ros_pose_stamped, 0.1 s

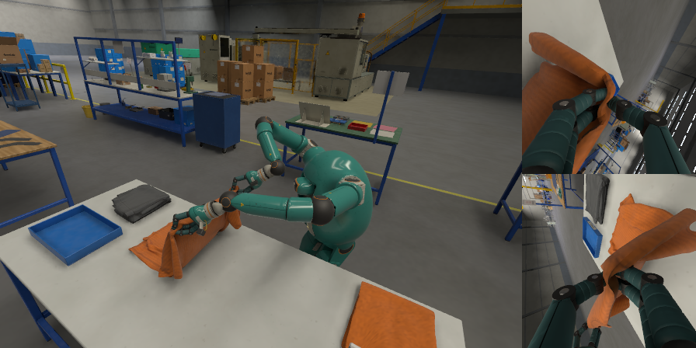R 511 18 313, 82 -21 -54, -52 14 -84, 0, tips 0 -3 141, 12 4 144, -12 6 145. L 754 258 315, 82 -21 -54, 57 15 81, 0, tips 0 5 142, 12 -7 145, -12 -6 144. Base. Camera 646 1022 909, -23 -86 -45, -97 23 5
right_pose: {position: {x: 0.5113, y: 0.0177, z: 0.3129}, orientation: {x: -0.535, y: 0.695, z: -0.381, w: 0.294}}
right_gripper: {position: 0.0000}
right_thumb: {thumb_x: 0.0000, thumb_y: -0.0033, thumb_z: 0.1413}
right_index: {index_x: 0.0115, index_y: 0.0039, index_z: 0.1436}
right_middle: {middle_x: -0.0115, middle_y: 0.0061, middle_z: 0.1454}
left_pose: {position: {x: 0.7536, y: 0.2579, z: 0.3148}, orientation: {x: 0.607, y: 0.632, z: 0.237, w: 0.419}}
left_gripper: {position: 0.0000}
left_thumb: {thumb_x: 0.0000, thumb_y: 0.0049, thumb_z: 0.1415}
left_index: {index_x: 0.0115, index_y: -0.0066, index_z: 0.1445}
left_middle: {middle_x: -0.0115, middle_y: -0.0058, middle_z: 0.1441}
base: {forward: 0.0000, left: 0.0000, turn_left: 0.000}

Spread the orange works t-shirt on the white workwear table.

right_pose: {position: {x: 0.4963, y: 0.0331, z: 0.2940}, orientation: {x: -0.539, y: 0.700, z: -0.371, w: 0.286}}
right_thumb: {thumb_x: 0.0000, thumb_y: 0.0166, thumb_z: 0.1288}
right_index: {index_x: 0.0115, index_y: -0.0131, index_z: 0.1345}
right_middle: {middle_x: -0.0115, middle_y: -0.0135, middle_z: 0.1342}
left_pose: {position: {x: 0.7384, y: 0.2730, z: 0.2955}, orientation: {x: 0.616, y: 0.630, z: 0.235, w: 0.409}}
left_thumb: {thumb_x: 0.0000, thumb_y: -0.0159, thumb_z: 0.1284}
left_index: {index_x: 0.0115, index_y: 0.0121, index_z: 0.1353}
left_middle: {middle_x: -0.0115, middle_y: 0.0115, middle_z: 0.1351}
base: {forward: 0.0000, left: -0.0001, turn_left: 0.000}
